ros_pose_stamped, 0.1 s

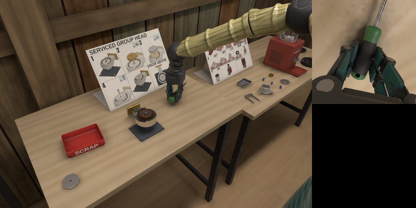R 909 -69 38, 0 2 -100, -71 -70 -1, 32. Camera 77 317 704, 74 -26 -62, -34 -94 -2
pose: {position: {x: 0.9089, y: -0.0690, z: 0.0375}, orientation: {x: -0.922, y: 0.387, z: 0.005, w: 0.006}}
gripper: {position: 0.0321}

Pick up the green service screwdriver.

pose: {position: {x: 0.8850, y: -0.0622, z: 0.0782}, orientation: {x: -0.918, y: 0.386, z: 0.087, w: 0.039}}
gripper: {position: 0.0291}
